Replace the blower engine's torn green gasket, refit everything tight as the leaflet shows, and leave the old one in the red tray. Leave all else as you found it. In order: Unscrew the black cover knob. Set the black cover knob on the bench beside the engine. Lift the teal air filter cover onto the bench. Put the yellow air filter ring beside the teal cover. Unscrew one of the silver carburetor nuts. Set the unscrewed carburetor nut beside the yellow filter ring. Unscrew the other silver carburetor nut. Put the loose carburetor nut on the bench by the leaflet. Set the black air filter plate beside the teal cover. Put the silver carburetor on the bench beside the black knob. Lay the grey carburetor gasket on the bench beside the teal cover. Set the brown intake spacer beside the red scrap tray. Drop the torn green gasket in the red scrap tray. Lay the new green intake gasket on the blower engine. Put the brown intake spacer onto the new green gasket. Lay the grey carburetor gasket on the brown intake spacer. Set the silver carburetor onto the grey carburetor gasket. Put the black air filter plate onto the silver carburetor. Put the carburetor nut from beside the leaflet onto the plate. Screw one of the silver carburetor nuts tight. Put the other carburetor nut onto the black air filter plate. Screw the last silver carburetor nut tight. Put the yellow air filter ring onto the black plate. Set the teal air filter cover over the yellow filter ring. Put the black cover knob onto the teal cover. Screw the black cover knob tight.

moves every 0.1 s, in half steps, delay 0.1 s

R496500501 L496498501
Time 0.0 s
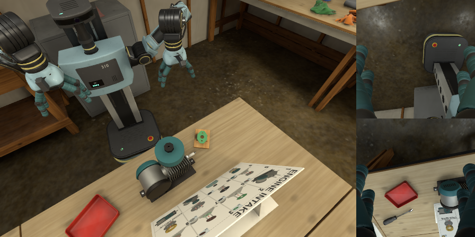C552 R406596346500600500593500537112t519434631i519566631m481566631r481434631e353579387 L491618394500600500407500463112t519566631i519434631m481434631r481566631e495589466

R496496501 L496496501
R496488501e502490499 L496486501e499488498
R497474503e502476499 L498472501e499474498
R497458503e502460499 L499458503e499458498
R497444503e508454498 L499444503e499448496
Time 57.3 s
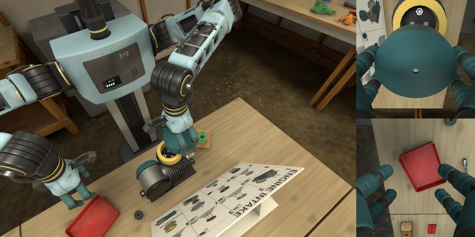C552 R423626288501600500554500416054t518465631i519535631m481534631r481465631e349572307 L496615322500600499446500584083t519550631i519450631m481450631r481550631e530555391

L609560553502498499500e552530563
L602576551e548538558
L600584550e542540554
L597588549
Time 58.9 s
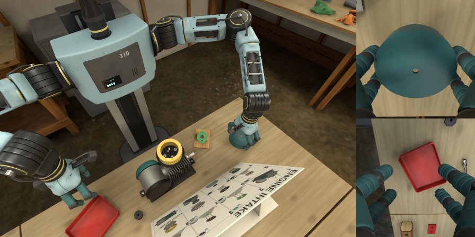C552 R424626288500600500554500416054t518465631i519535631m481534631r481465631e349572307 L558667349499600501445499584083t519550631i519450631m481450631r481550631e551584420

L498534501
hold
L498508501
hold
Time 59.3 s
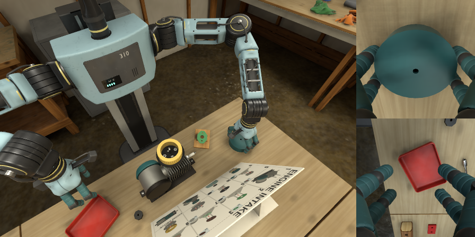C552 R424626288500600500554500416054t518465631i519535631m481534631r481465631e349572307 L558674350500600501445499584083t519550631i519450631m481450631r481550631e551587419

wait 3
L498500501
L496500501
hold
hold
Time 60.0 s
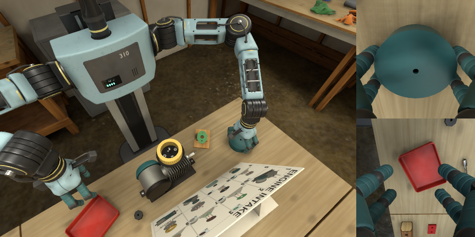C552 R424626288500600500554500416054t518465631i519535631m481534631r481465631e349572307 L558675349500600500445500584083t519550631i519450631m481450631r481550631e551587419

L498500501
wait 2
Lt500495501i500509501m500509501r500490501
Lt500499500i500499500m500499500r500499500
Lt500502500i500498500m500498500r500502500
Lt500504500i500496500m500496500r500504500
Lt500508500i500493500m500493500r500507500
Lr500507500
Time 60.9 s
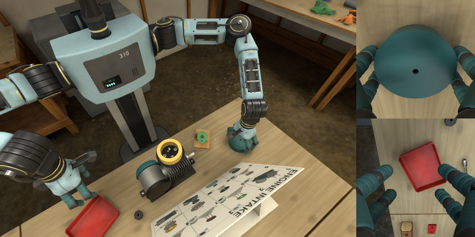C552 R424626288500600500554500416054t518465631i519535631m481534631r481465631e349572307 L558675349500600500445500584090t519553631i519447631m481447631r481553631e551587418

Lt500504500i500496500m500496500r500504500
Li500499500
hold
Lt500499500
L499492503
L499480503
L494460500
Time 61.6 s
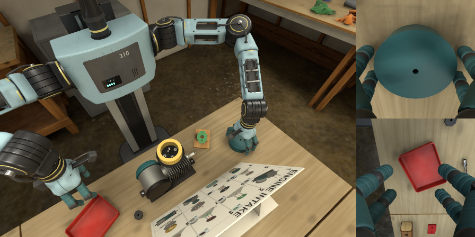C552 R424626288500600500554500416054t518465631i519535631m481534631r481465631e349572307 L558675349500600500445500584100t519558631i519442631m481442631r481558631e551587419

L484436495
L464420484
L436416472e495464485
L414416462e492462469
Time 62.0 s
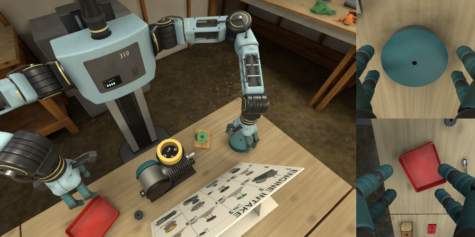C552 R424626288500600500554500416054t518465631i519535631m481534631r481465631e349572307 L556666348500600500445500584100t519558631i519442631m481442631r481558631e551584420

L402418456e490460461
L398418455e487460458
L396418458
L398418457
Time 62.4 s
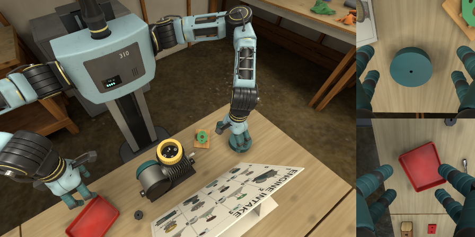C552 R424626288500600500554500416054t518465631i519535631m481534631r481465631e349572307 L541653342500600500445500584100t519558631i519442631m481442631r481558631e549578416

L396420458
L398420455
L398420455e468460439
L398420455e461456437
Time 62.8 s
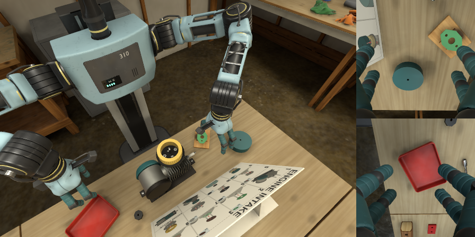C552 R424626288500600500554500416054t518465631i519535631m481534631r481465631e349572307 L524639335501600500445500584100t519558631i519442631m481442631r481558631e546572407

L398420457
L396422456
L391430455
L391444455
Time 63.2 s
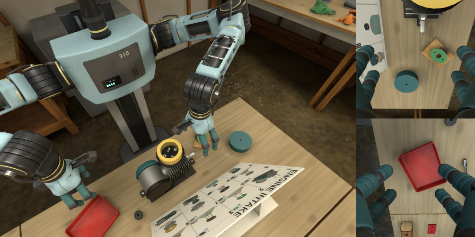C552 R424626288500600500554500416054t518465631i519535631m481534631r481465631e349572307 L507626327500600500445500584100t519558631i519442631m481442631r481558631e539565397

L396462456e439478433
L411476463e444484444
L431488474e455490458
L455494485
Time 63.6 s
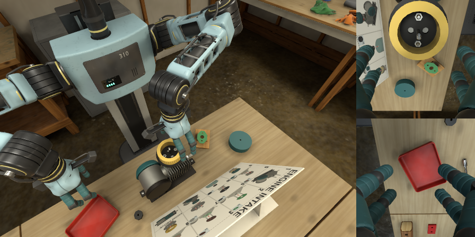C552 R424626288500600500554500416054t518465631i519535631m481534631r481465631e349572307 L490619319500600501445500584100t519558631i519442631m481442631r481558631e529561385

hold
hold
hold
hold
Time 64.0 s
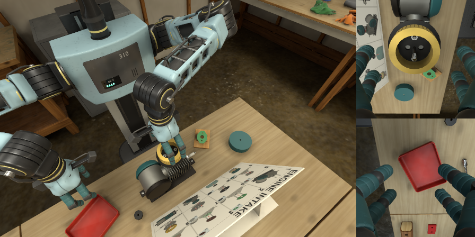C552 R424626288500600500554500416054t518465631i519535631m481534631r481465631e349572307 L485618317500600500445500584100t519558631i519442631m481442631r481558631e525560382

hold
hold
hold
L503498503
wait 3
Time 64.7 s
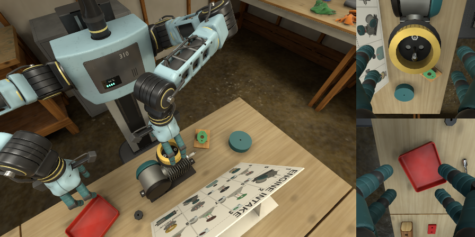C552 R424626288501600500554500416054t518465631i519535631m481534631r481465631e349572307 L485618317500600500445500584100t519558631i519442631m481442631r481558631e525560382

L501510504500502500500t500495500i500505500m500505500r500495500
L501524504
L501542504t500495500i500505500
L501550502498502501500t500498500
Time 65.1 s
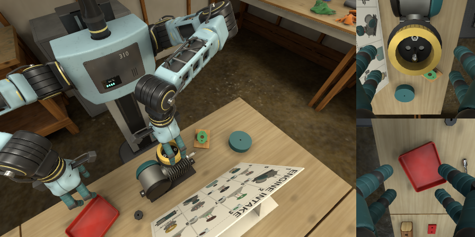C552 R423626288501600500554500416054t518465631i519535631m481534631r481465631e349572307 L485620317500600500446500584091t519553631i519446631m481446631r481554631e525561382

L501548502t500494501i500509501m500508501r500491501
L501536504t500497500i500504500m500504500r500496500
L501522504t500501500i500499500m500500499r500500499
Lr500503499
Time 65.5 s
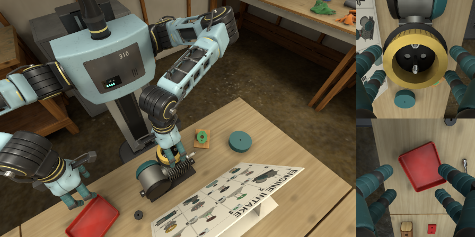C552 R424626288501600500554500416054t518465631i519535631m481534631r481465631e349572307 L485628317500600500447500585081t519549632i519452632m481451632r481549632e527564381

Lm500498500
Lm500499500
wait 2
Lt500491497i500510496m500511495r500489494
Lt500489494i500511494m500512492r500488492
Lt500489492i500511492m500509495r500492497
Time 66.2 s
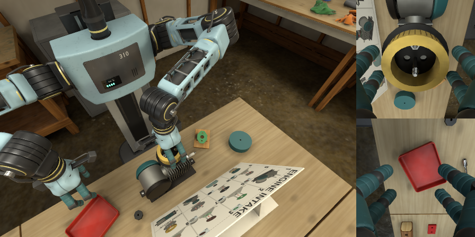C552 R424626288501600500554500416054t518465631i519535631m481534631r481465631e349572307 L485629317500600500447500585084t519550631i519450631m481450630r481550630e527565381

Lt500495496i500505497m500504498r500496499
Lt500496503i500508503m500508503r500492502
Lt500492504i500514503m500515501r500485500
Lt500489503i500519502m500519500r500482499
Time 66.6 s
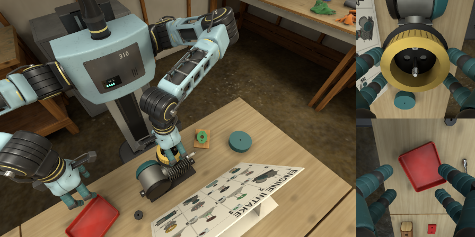C552 R424626288501600500554500416054t518465631i519535631m481534631r481465631e349572307 L485629317500600500447500585070t519542626i519457626m481457626r481542626e527565381

Lt500489500i500518499
L501494502
L501488502m500517498
L501476502
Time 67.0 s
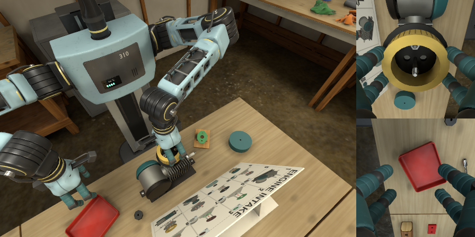C552 R424626288501600500554500416054t518465631i519535631m481534631r481465631e349572307 L485629317500600500447500585067t519542629i519458629m481459628r481541627e527565381

L501466504e495482504
L501454504
L501446504
L499448503
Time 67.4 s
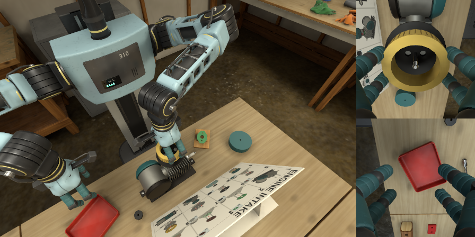C552 R424626288501600500554500416054t518465631i519535631m481534631r481465631e349572307 L485624317500600500447500585067t519542629i519458629m481459628r481541627e526562382

L499456504
L499470503
L501482504
hold
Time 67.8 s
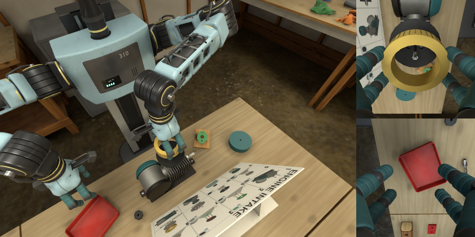C552 R423626288501600500554500416054t518465631i519535631m481534631r481465631e349572307 L485616317500600500447500585067t519542629i519458629m481459628r481541627e526560383

hold
hold
L513496506
L529492512502504499500
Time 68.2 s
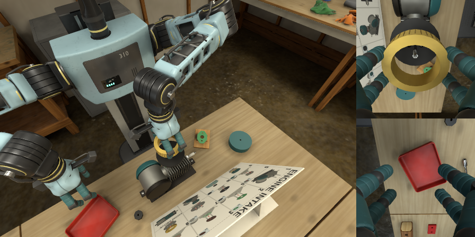C552 R424626288501600500554500416054t518465631i519535631m481534631r481465631e349572307 L485615317500600500447500585067t519542629i519458629m481459628r481541627e525560383

L559492521502508499500
L588500531500512500500e544508547
L609518539500516500500e557518561
L621538543500518500500e559526565
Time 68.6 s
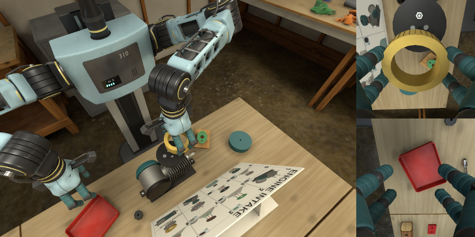C552 R423626288501600500554500416054t518465631i519535631m481534631r481465631e349572307 L495615320500600500451500587067t519542629i519458629m481459628r481541627e530560387

L625554544500518500500e559536565
L625564544500518500500e552538563
L623568545502518499500
L623570545501518497500
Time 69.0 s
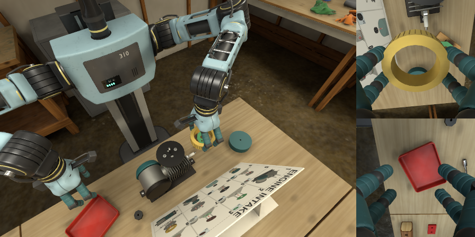C552 R424626288501600500554500416054t518465631i519535631m481534631r481465631e349572307 L515624327499600500460500592067t519542629i519458629m481459628r481541627e540565398

L623568545501518497500
L623570545499518498500
L623570543499518498500
L623570543499518498500e519538540
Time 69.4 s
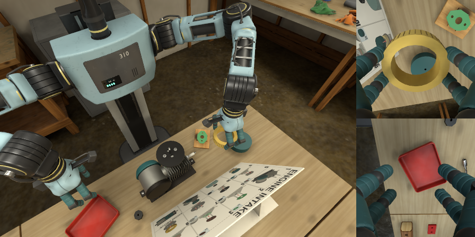C552 R424626288501600500554500416054t518465631i519535631m481534631r481465631e349572307 L536635333499600500470500595067t519542629i519458629m481459628r481541627e546572408

L623570543499518498500e515534533
L623568543500518500500e511532528
L623568543499518498500e509532520
L623568543499518498500e506532513
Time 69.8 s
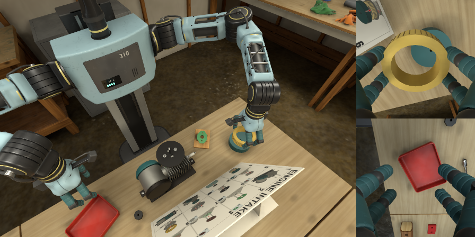C552 R424626288501600500554500416054t518465631i519535631m481534631r481465631e349572307 L556647340499600500480500598067t519542629i519458629m481459628r481541627e549579415

L623568543499518498500
L620570541499518498500
L606574537499516498500
L585578530499512498500
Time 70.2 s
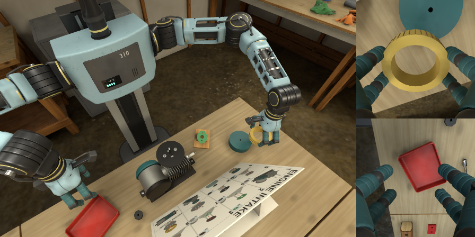C552 R424626288501600500554500416054t518465631i519535631m481534631r481465631e349572307 L576658346499600500490499600067t519542629i519458629m481459628r481541627e550584416

L554574518
L526568509499504496500
L509554503
L500538500
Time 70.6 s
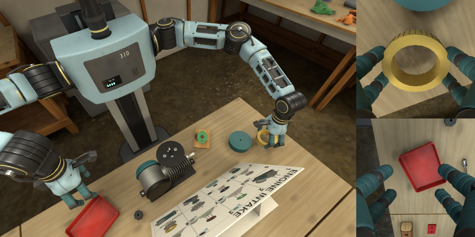C552 R424626288500600500554500416054t518465631i519535631m481534631r481465631e349572307 L585671349499600500495499600067t519542629i519458629m481459628r481541627e550591413

L498522501
hold
hold
hold
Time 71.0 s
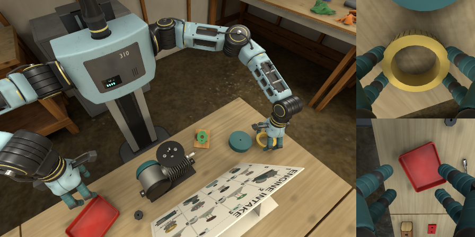C552 R424626288500600500554500416054t518465631i519535631m481534631r481465631e349572307 L586674349500600500495500600067t519542629i519458629m481459628r481541627e549593412

hold
Lt500495500i500509500m500509500r500491500
L498500501t500499500i500499500m500499500r500499500
Lt500502502i500498502m500498503r500502503
Lt500504502i500496502m500496503r500504503
Lt500508502i500493502m500492503r500508503
Lr500507502
hold
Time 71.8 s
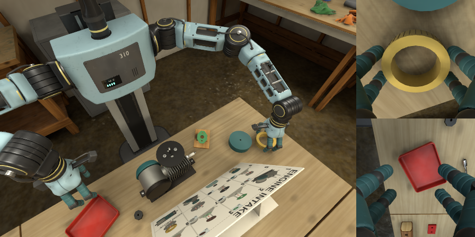C552 R424626288500600500554500416054t518465631i519535631m481534631r481465631e349572307 L586675349500600500495500600077t519547631i519453631m481454631r481546630e549593412

hold
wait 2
L498492501
L498478501
L487456498e504474505
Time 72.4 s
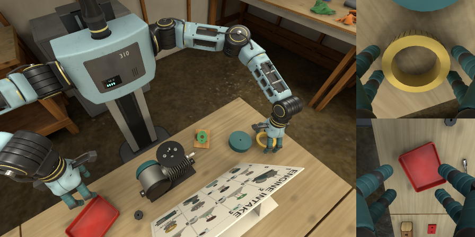C552 R424626288500600500554500416054t518465631i519535631m481534631r481465631e349572307 L586675349500600500495500600085t519551631i519449631m481449631r481551631e549593412

L468434493500498500500
L440422483500496500500
L410424474501494502500
L387430467501492502500
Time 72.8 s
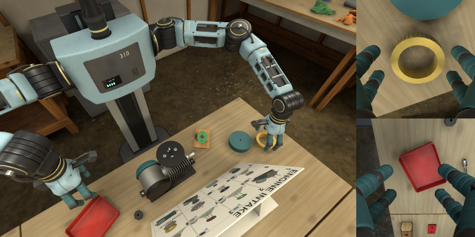C552 R424626288500600500554500416054t518465631i519535631m481534631r481465631e349572307 L582666348501600500494500600085t519551631i519449631m481449631r481551631e550588415

L373434463501490502500e497462497
L368436460501490502500e494464489
L368436460501490502500
L368436460501492502500
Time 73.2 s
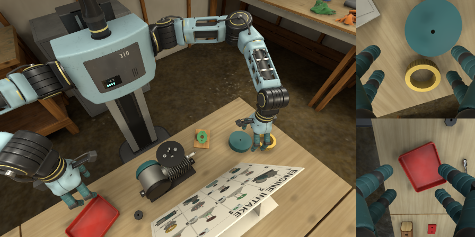C552 R424626288500600500554500416054t518465631i519535631m481534631r481465631e349572307 L563655342501600500489500599085t519551631i519449631m481449631r481551631e550582416

L368436462501492502500
L368436462501492502500e484466455
L368436462501490502500e479462446
L368436460501490502500
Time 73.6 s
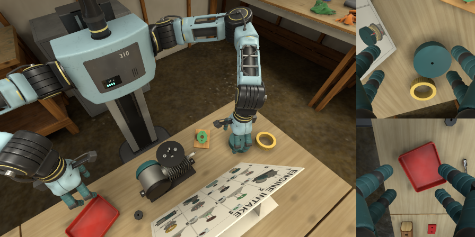C552 R424626288500600500554500416054t518465631i519535631m481534631r481465631e349572307 L542645336500600500484500599085t519551631i519449631m481449631r481551631e548577411

L366436461501490502500
L368438460500492500500
L368438462500492500500e457464430
L373440463501492502500e451462432
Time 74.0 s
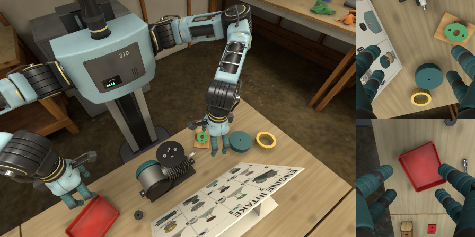C552 R424626288500600500554500416054t518465631i519535631m481534631r481465631e349571307 L520634329501600500479500598085t519551631i519449631m481449631r481551631e543571402

L380442465501492502500
L399450471501492502500
L422462481
L450476489
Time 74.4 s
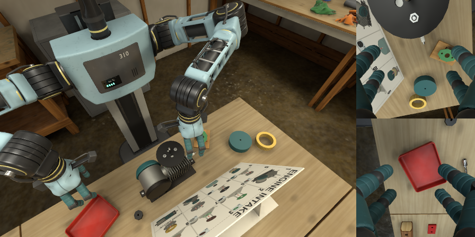C552 R424626288500600500554500416054t518465631i519535631m481534631r481465631e349572307 L500625323501600501474499597085t519551631i519449631m481449631r481551631e535565391

L475488495498498501500
hold
hold
hold
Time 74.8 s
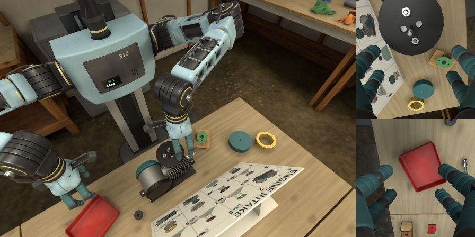C552 R424626288500600500554500416054t518465631i519535631m481534631r481465631e349572307 L494622321500600500473500596085t519551631i519449631m481449631r481551631e532564387

L501500504500504500500t500494500i500505500m500505500r500494500
L501502502500506500500t500488491i500511491m500511492r500488492
L501504502500508500500t500488489i500511490m500511491r500489490
L501506502498508501500t500483483i500517483m500517484r500483483
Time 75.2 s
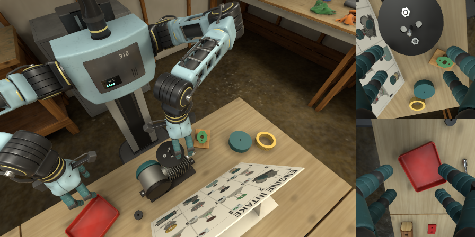C552 R424626288501600500554500416054t518465631i519535631m481534631r481465631e349572307 L494622321500600500475500597069t519542627i519456628m481456628r481543628e532564387

L501506502498508501500t500487486i500515485m500515485r500486485
L501506502500508500500t500490489i500512488m500512487r500488488
L501508502500510500500t500492494i500509492m500509491r500491492
L501512502500510500500t500490498i500508496m500508496r500492496
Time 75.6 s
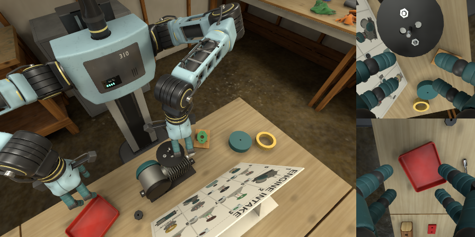C552 R424626288501600500554500416054t518465631i519535631m481534631r481465631e349572307 L494623321500600500479500598037t519526610i519473612m481472612r481527612e532565387

L501516502500512500500t500489499i500510498m500510498r500491498
L503518501500512500500t500490500i500512499m500511499r500489499
L502518499501514502500t500495500i500505500m500506500r500494500
L500518500499514503500t500497500i500505500m500505500r500495500
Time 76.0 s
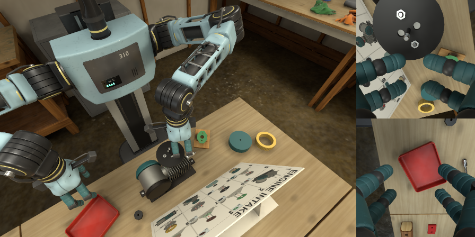C552 R424626288501600500554500416054t518465631i519535631m481534631r481465631e349572307 L494626321500600500486500599014t519514609i519484609m481483609r481517609e533566387

L500518500498512501500i500501499m500501499r500499499
L501518502498508501500t500497498i500504497m500504497r500496497
L501518502t500499499i500501499m500502499r500498499
L501516504500502500500t500498498i500504498m500504498r500496498
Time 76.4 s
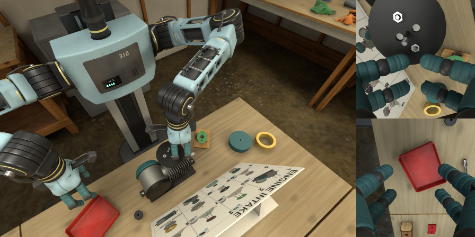C552 R424626288501600500554500416054t518465631i519535631m481534631r481465631e349572307 L494629320500600500492500600008t519511608i519487608m481486608r481513608e533568386

L499516504t500501501i500499501m500499501r500501501e499502496
L499516503t500499500i500502500m500502500r500498500e497500497
L499516503t500501502i500500502m500500502r500500502
L501514502t500501501
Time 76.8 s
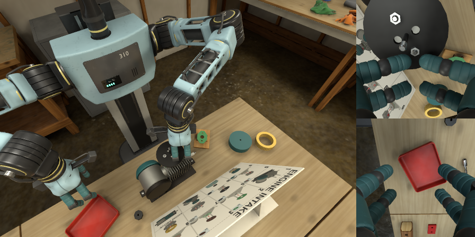C552 R424626288500600500554500416054t518465631i519535631m481534631r481465631e349572307 L494632320500600500492500600006t519511608i519488608m481488608r481512608e533569386

L501512504
L501508504
L501506504
L499506503
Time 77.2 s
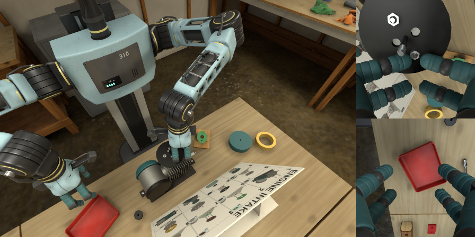C552 R424626288501600500554500416054t518465631i519535631m481534631r481465631e349572307 L494634320500600500492500600008t519512609i519488609m481488609r481512609e533569386

L499506503
L499506503
hold
hold
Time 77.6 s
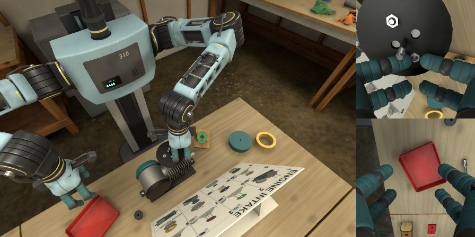C552 R424626288501600500554500416054t518465631i519535631m481534631r481465631e349572307 L494635320500600500492500600008t519512609i519488609m481488609r481512609e533570386

hold
Lt500495500i500505500m500505500r500495500
hold
L503500501500498500500t500495500i500505500m500505500r500495500
L501500504t500497500i500501500
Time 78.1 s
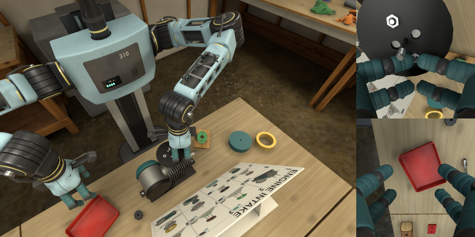C552 R424626288501600500554500416054t518465631i519535631m481534631r481465631e349572307 L494635320500600500492500600001t519508609i519491609m481492609r481508609e533570386

Lt500497498i500505497m500504497r500496497
L501502504500492500500t500496497i500507496m500505496r500495496
L499502509500456500500t500496497i500508495m500506496r500494496
L497502516500414500500m500506496r500494496
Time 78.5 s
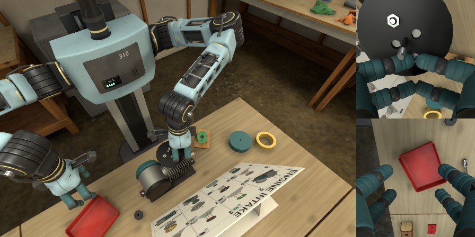C552 R423626288501600500554500416054t518465631i519535631m481534631r481465631e349572307 L494635320499600500489500599000t519508609i519491609m481494608r481506608e533570386

L494502521499382498500t500494496i500509494m500506496r500494496e498480507
L490502520502368499500e494472506
L487502519502364499500t500494495i500510493m500507495r500493495
L484502516500362500500
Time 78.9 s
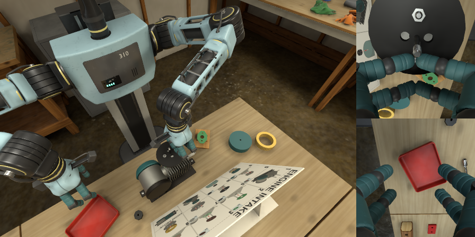C552 R423626288501600500554500416054t518465631i519535631m481534631r481465631e349572307 L493635323500600500433500574000t519508609i519491609m481494608r481506608e533567387

L481502512500362500500t500493495i500511492m500508494r500492494
L482502510500370500500e484478495
L487502506500406500500t500492494i500512491m500509493r500491493
hold
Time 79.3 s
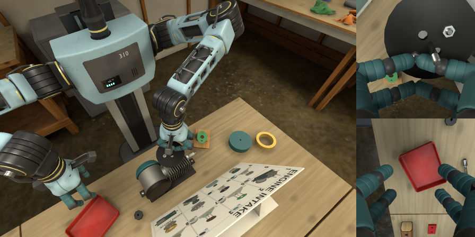C552 R423626288501600500554500416054t518465631i519535631m481534631r481465631e349572307 L490635324500600499400500508000t519508609i519491609m481495608r481505608e532563387

L497502505500480500500i500513490m500510492r500490492
Lt500491493m500510491r500490491
Li500514489m500511491r500489491
hold
